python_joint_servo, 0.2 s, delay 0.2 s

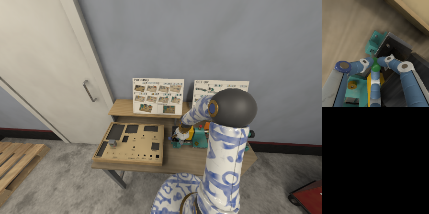R joints 1 23 9 129 -13 20 19, 449 47 124, 17 1 -99, 99 1 17, 11, tips 0 -12 146, 11 7 146, -13 7 146. Torso joints 580. Base. Head 4 42. Camera 24 157 811, 74 5 -67, 7 -100 0
arm.servo_j([0.013, 0.395, 0.161, 2.247, -0.225, 0.346, 0.328])
arm.gripper.move(0.011)
arm.move_thumb(0.000, -0.012, 0.146)
arm.move_index(0.011, 0.007, 0.146)
arm.move_middle(-0.013, 0.007, 0.146)
torso.move(0.580)
base.move(0.000, 0.000, 0.000)
head.move(0.068, 0.733)

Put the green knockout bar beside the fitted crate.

arm.servo_j([0.050, 0.315, 0.201, 2.232, -0.182, 0.440, 0.286])
arm.gripper.move(0.029)
arm.move_thumb(0.000, 0.016, 0.126)
arm.move_index(-0.024, -0.013, 0.114)
arm.move_middle(0.023, -0.014, 0.114)
